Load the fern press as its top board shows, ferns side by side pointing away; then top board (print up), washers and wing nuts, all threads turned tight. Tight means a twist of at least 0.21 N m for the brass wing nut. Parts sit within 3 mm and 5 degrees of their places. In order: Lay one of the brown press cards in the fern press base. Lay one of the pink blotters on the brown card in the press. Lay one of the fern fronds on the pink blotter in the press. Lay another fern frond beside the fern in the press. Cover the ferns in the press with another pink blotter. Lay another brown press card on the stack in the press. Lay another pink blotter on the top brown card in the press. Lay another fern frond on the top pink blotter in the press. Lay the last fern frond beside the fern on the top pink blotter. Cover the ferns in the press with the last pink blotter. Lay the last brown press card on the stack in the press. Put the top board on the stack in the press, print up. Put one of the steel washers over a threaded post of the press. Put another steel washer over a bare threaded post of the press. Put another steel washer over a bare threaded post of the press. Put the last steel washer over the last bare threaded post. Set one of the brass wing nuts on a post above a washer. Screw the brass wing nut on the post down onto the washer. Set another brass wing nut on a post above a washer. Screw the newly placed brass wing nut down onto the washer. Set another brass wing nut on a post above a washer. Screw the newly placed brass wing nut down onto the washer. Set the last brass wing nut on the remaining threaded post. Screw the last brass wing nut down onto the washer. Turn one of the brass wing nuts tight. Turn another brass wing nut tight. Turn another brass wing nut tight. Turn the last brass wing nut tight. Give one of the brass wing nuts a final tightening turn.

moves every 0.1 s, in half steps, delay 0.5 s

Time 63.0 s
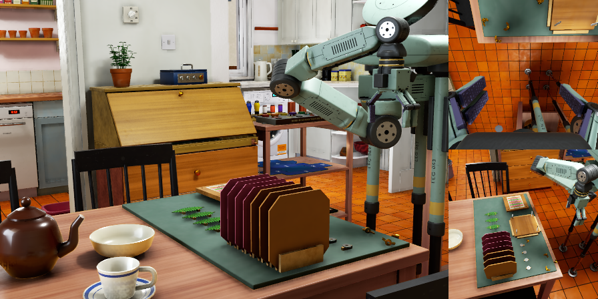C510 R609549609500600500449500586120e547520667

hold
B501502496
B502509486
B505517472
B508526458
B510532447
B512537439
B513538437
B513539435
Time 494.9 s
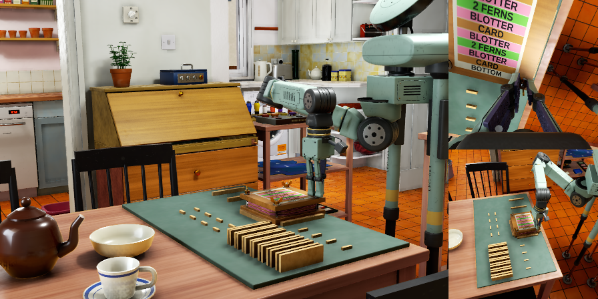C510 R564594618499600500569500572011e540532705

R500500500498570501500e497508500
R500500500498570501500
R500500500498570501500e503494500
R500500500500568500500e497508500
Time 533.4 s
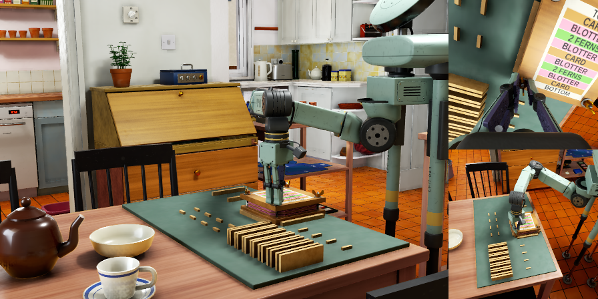C510 R534595599500600500568500573012e533541690

hold
hold
hold
hold
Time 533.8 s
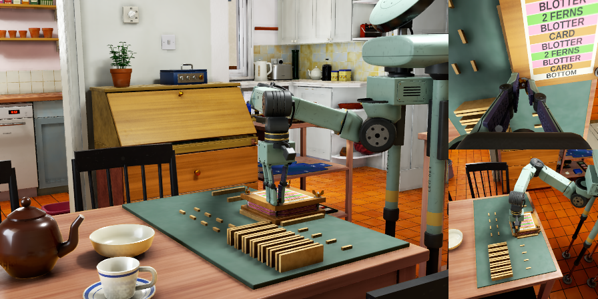C510 R534594599500600500595500531014e534537690

R500498500498500501519
hold
R500500500
hold
hold
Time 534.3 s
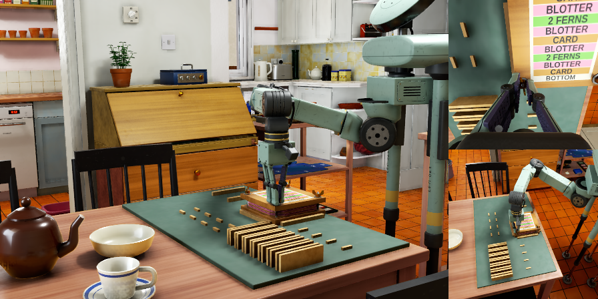C510 R534595599500600500589500546011e534538690

hold
hold
hold
R500482500
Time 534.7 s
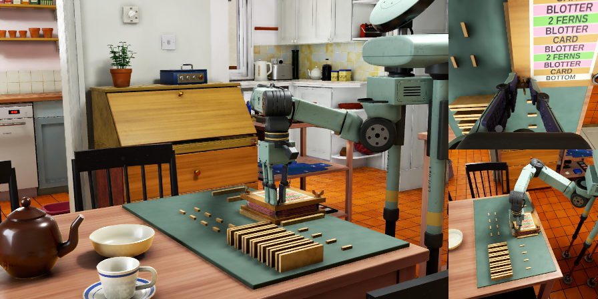C510 R534594599500600499589500546026e534538690

R500464500
R505456504
R513462508500498500500
R530466518500484500500
R551474530502466499500
R579486547501434502500
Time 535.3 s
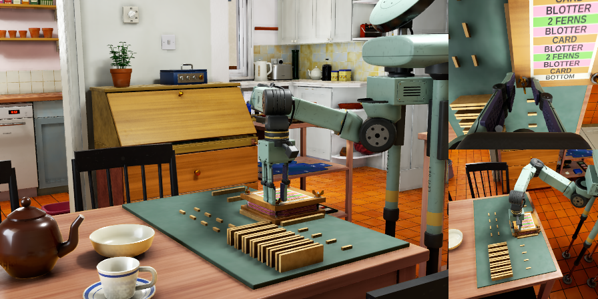C510 R534592599500600499589501546030e534537690

R603496560500408500497
R605504563500406500500
R588510553502424499500
R562520537503452498500
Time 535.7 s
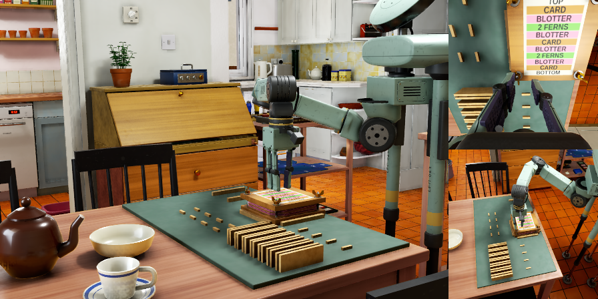C510 R538584602500600499585501552030e536534691

R537526521503480498500
R516520508
hold
R500500500499500498500
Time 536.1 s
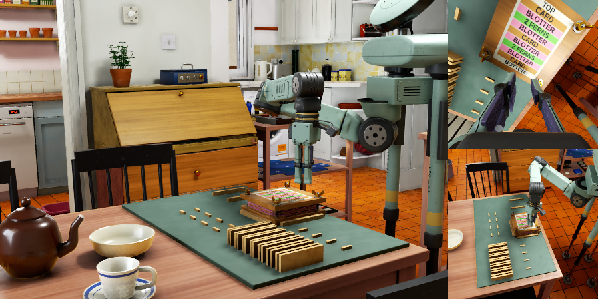C510 R557584613499600498543502590027e537537700

hold
hold
R500508500500508500500
R501516502502514499500
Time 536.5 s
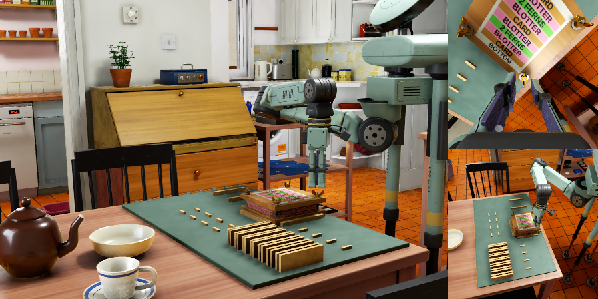C510 R564588617499600499529501596027e537541703

R501522502502514499500
R500522500500510500500
R500524500500506500500
R500522500
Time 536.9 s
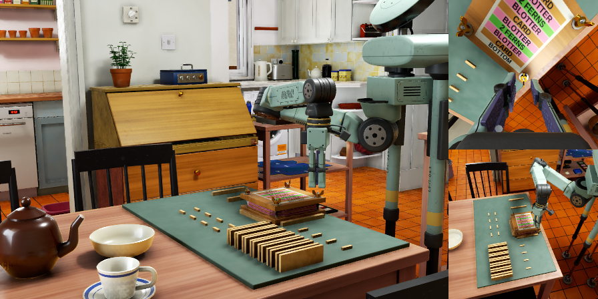C510 R564588617500600499529501596027e537541703

R500514500
hold
R500500500
hold
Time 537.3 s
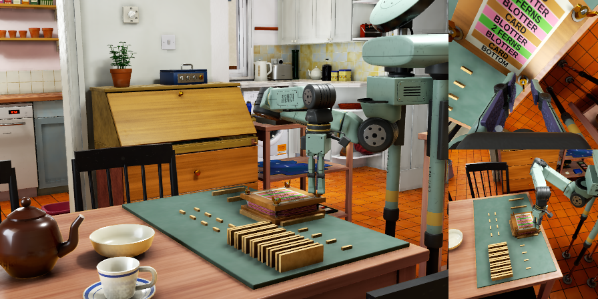C510 R564592617500600499538500593027e537542703

R500500500500500500473
hold
hold
hold
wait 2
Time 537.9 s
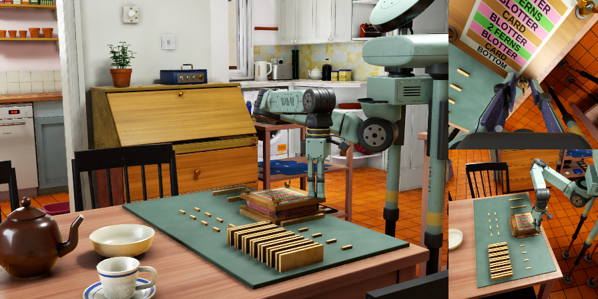C510 R564594618500600500538500592027e536543703

hold
hold
R500500500498504501500
R500500500498528501500
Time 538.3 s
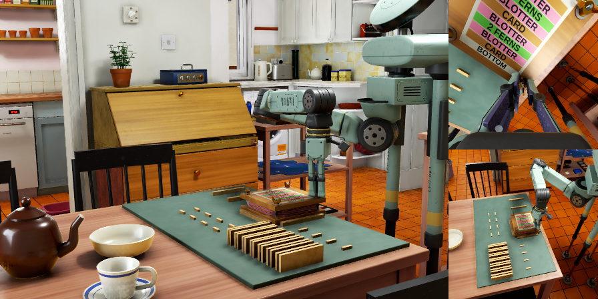C510 R564594618500600500538500592012e536543703

R500500500500554500500
R500500500500568500500
R500500500500570500500
R500500500498556501500
